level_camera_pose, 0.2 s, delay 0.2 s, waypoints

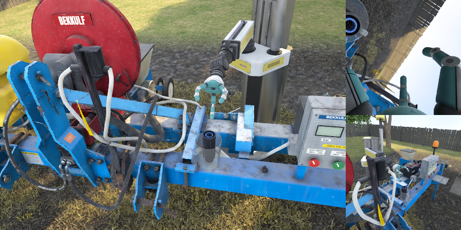R 102 604 902, -29 26 -92, -8 -97 -24, 131, tips 0 -112 126, 47 27 146, -47 27 147. Camera 925, -5 58 81, 100 9 0
R526651476471526408492403476131t500500500i500500500m500500500

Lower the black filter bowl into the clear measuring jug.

R526650476471526408492403476131
